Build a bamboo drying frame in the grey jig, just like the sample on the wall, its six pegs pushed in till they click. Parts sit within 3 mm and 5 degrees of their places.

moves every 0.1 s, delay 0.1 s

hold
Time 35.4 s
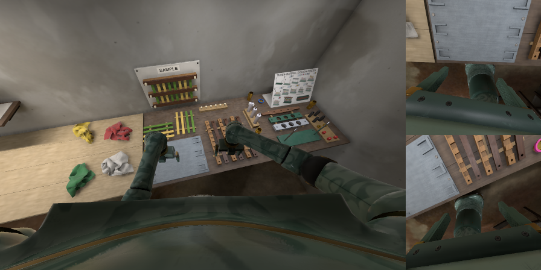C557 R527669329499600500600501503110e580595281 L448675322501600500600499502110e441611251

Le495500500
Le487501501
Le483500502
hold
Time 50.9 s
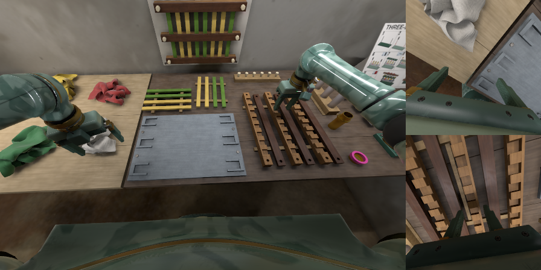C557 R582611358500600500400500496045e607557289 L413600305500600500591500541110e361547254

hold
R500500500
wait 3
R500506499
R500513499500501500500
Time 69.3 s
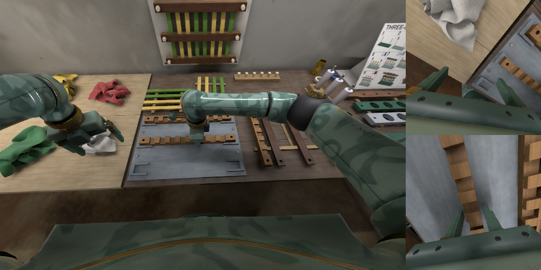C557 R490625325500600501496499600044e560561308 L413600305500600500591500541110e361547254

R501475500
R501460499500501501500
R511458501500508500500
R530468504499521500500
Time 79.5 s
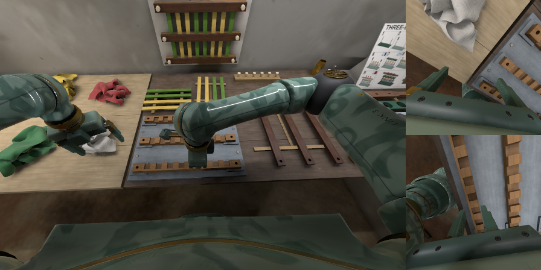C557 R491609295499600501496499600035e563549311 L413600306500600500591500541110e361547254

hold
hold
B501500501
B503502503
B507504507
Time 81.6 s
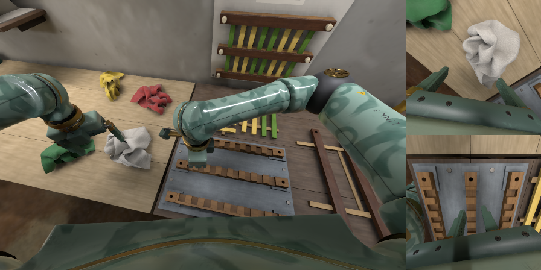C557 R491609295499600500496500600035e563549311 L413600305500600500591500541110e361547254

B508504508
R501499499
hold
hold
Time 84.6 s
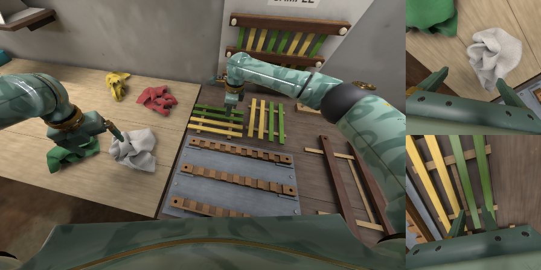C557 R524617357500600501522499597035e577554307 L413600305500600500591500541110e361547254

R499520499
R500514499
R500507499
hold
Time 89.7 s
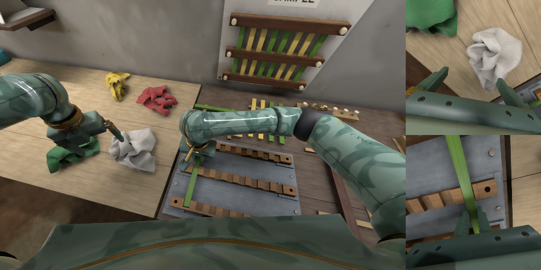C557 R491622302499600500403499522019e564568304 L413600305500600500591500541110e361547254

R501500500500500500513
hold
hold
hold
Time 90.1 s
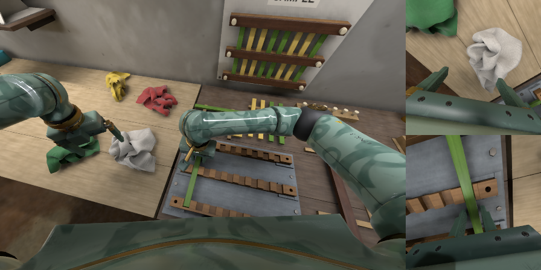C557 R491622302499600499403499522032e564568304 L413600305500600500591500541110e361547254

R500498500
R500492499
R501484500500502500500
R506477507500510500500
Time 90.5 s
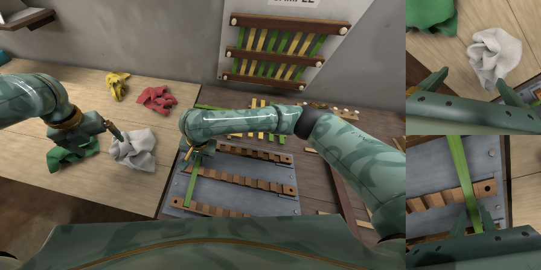C557 R491620302499600500403499523032e564567305 L413600305500600500591500541110e361547254

R512475515500521500500
R518484522500530500500e518484502
R522494526500535500500
R523499527500537500500
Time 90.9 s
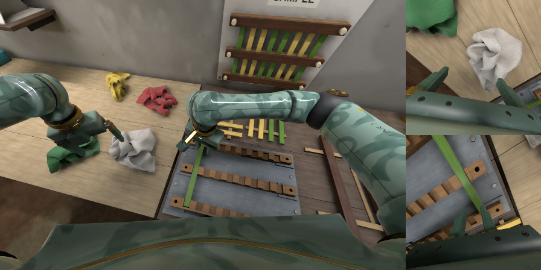C557 R497613309499600500416499554032e569559307 L413600306500600500591500541110e361547254

R524499528500538500503
R524499528500538500500
R523499527500538500500
R523498527500537500500
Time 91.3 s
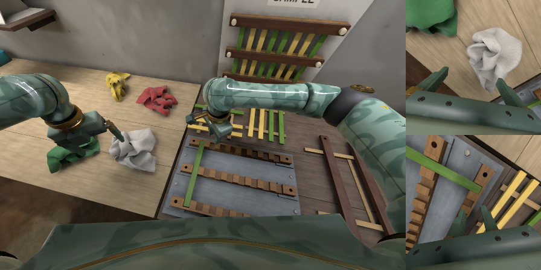C557 R507612321499600500459499591035e578555306 L413600306500600500591500541110e361547254

R522499526500535500500
R519499523500531500500
R516501519500526500500
R512506513500518500500
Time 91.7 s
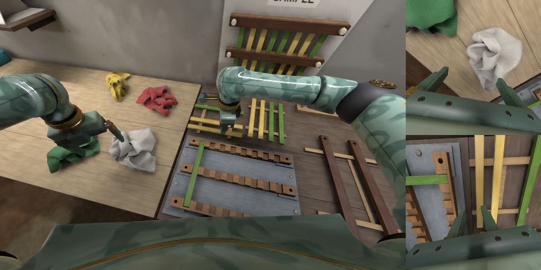C557 R516612332499600500508500600035e583552305 L413600306500600500591500541110e361547254

R507510507501511500500e503509497
R503509503501505500500
R501505501
hold
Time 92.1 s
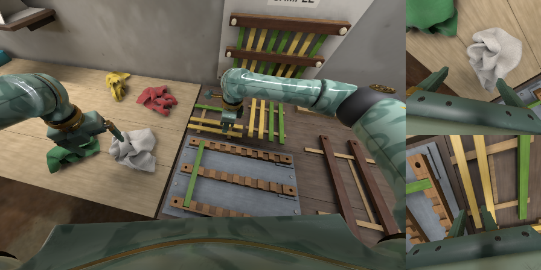C557 R519615335499600501523499597035e585554304 L413600305500600500591500541110e361547254

hold
hold
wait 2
R500508499
R500517499
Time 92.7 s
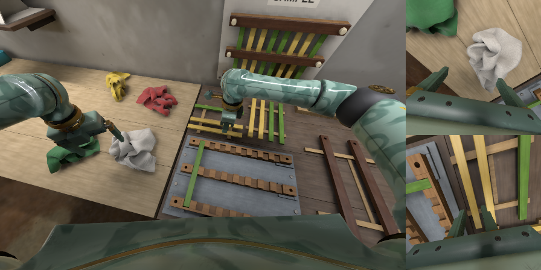C557 R519616335499600501523499597035e585554304 L413600305500600500591500541110e361547254

R500522499499500500500
R500521499
R500515499
R501508500
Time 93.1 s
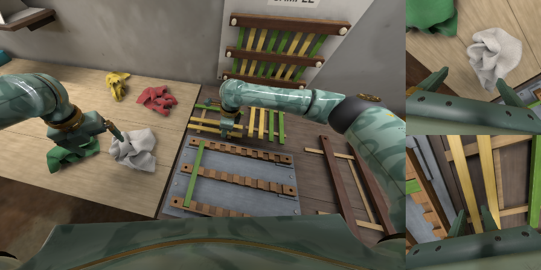C557 R518625335499600500523500597035e584559303 L413600305500600500591500541110e361547254

hold
hold
R500499499500500500465
hold
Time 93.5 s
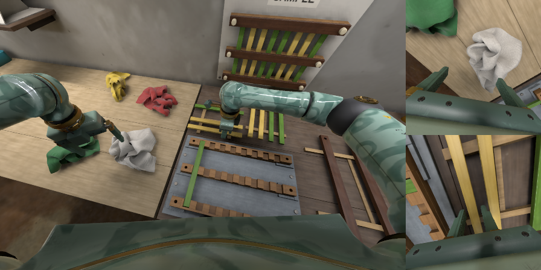C557 R519626335499600500523500597035e583560303 L413600305500600500591500541110e361547254

hold
hold
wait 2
R500491500
R499481499500498500500
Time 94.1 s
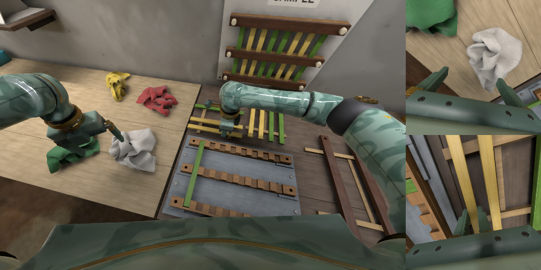C557 R519626335499600500523500597019e584560303 L413600305500600500591500541110e361547254

R497468494500493500500
R494461488500485500500
R490472480500474499500
R486489472500465499500
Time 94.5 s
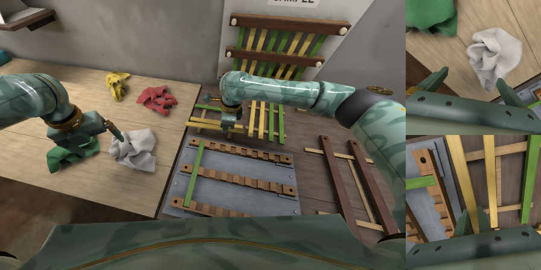C557 R517614333499600501511500599019e585553304 L413600305500600500591500541110e361547254

R484499468500461500500
R485501469500461500500
R485500469500462500500
R485501469499462500500
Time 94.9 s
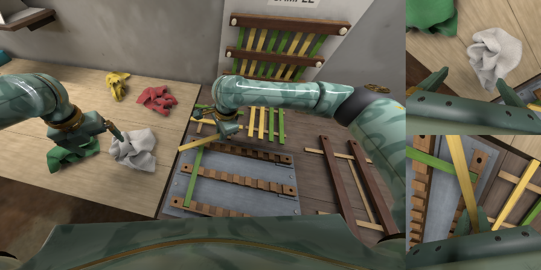C557 R511612320500600501457499590019e583554305 L413600305500600500591500541110e361547254

R485501469499461500500e488512500
R485501470500463500500
R487501473500467500500
R489501478500473500500
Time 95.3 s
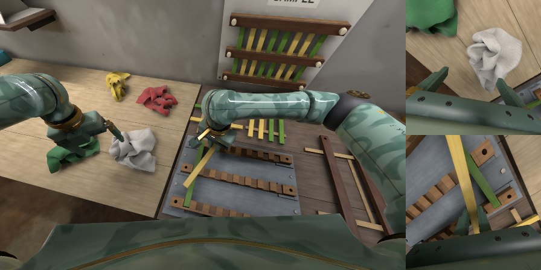C557 R505612307500600500415500553019e578559305 L413600306500600500591500541110e361547254

R492506484499481500500
R495511490499488500500
R498510495
R500505498500499501500
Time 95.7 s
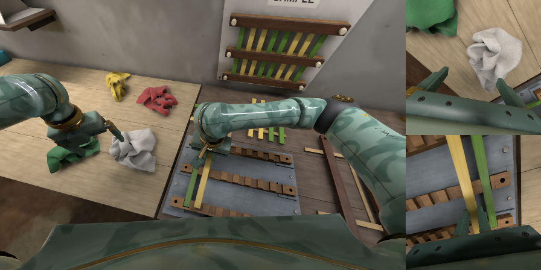C557 R501615300500600499403500524019e574562305 L413600306500600500591500541110e361547254

R501501500
R501500500500500500500
R500500500
hold
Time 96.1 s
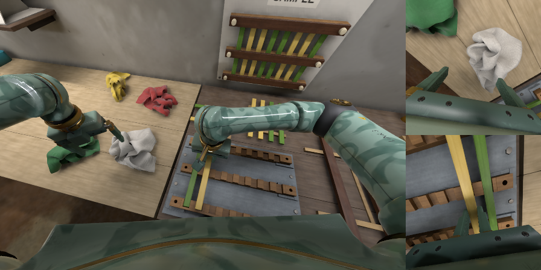C557 R501617299499600499403499523019e574564304 L413600306500600500591500541110e361547254

hold
hold
R499503500501500507500
R498507500502499513500
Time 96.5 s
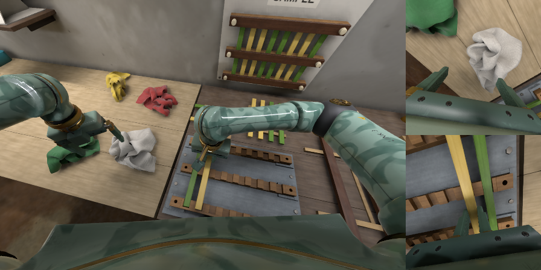C557 R501617300498600499403498522019e574564304 L413600306500600500591500541110e361547254

R500507499502499512500
R501505499501500508500e515517485
R500503500501500504500
R500501501
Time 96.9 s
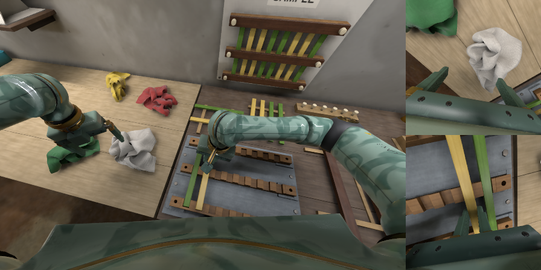C557 R501620299483599501404483522019e582572298 L413600306500600500591500541110e361547254

R500500501501500500500
R501501500502500500500
R502501499
R503500498500500499500
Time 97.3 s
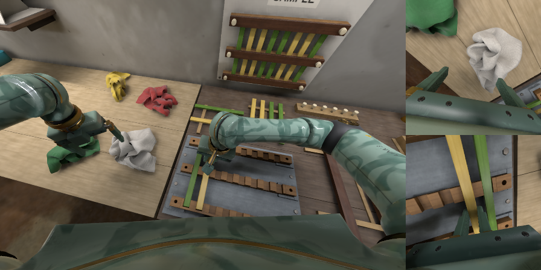C557 R501620300482598504404482521019e583573297 L413600306500600500591500541110e361547254

R502501499498500493500
R501504499497500487500
R501506499497500488500
R500505500498500492500
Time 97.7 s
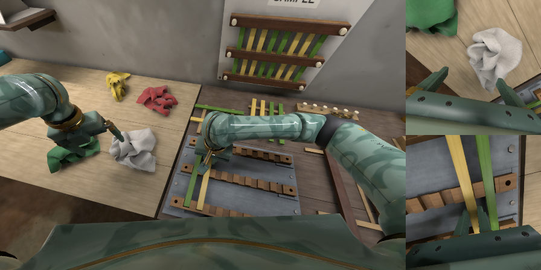C557 R501621300494600501403494522019e579571300 L413600306500600500591500541110e361547254

R500503500
R500501499500500499500
hold
hold
R500500500501500500513
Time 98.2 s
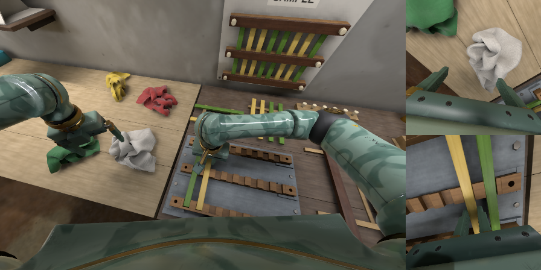C557 R501622300500600499402500522019e574569302 L413600306500600500591500541110e361547254

hold
hold
hold
R500498499
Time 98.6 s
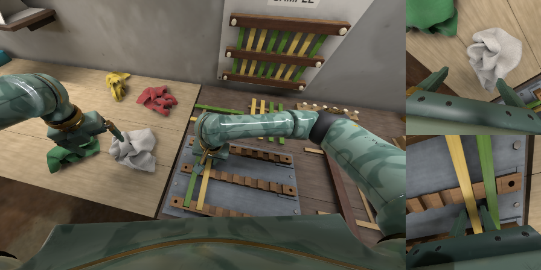C557 R501623300500600500402500522032e574569302 L413600306500600500591500541110e361547254

R500492499
R501484501500502500500
R505477511500510500500
R509475521500520500500
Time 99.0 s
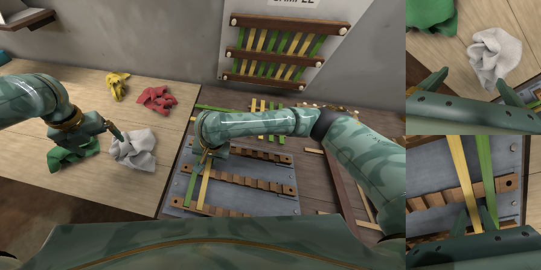C557 R501619300500600500403500523032e574566303 L413600306500600500591500541110e361547254

R513484530499530500500
R516494536500536501500
R517498539500538501500e513494498
R517499539500538500503e510495499
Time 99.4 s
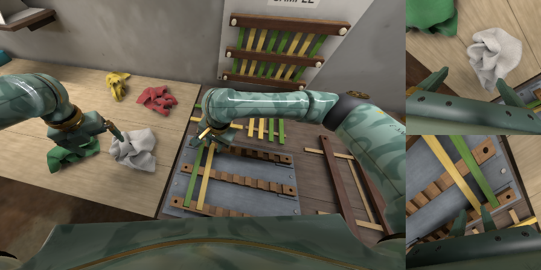C557 R506613310500600500416500554032e579558305 L413600306500600500591500541110e361547254

R516499538500537500500e507493500
R517498538501537500500e505492500
R517498537501537500500
R516499537500536500500
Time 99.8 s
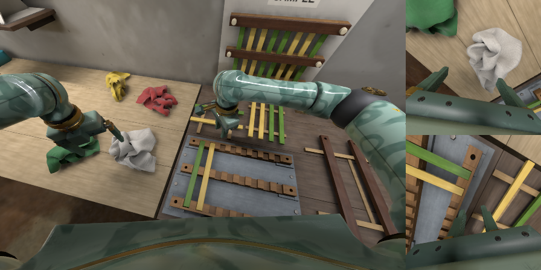C557 R514612329499600500465500594035e583555305 L413600305500600500591500541110e361547254

R514500532500531500500
R512501526501526500500
R508505518501518500500
R504510510501510500500
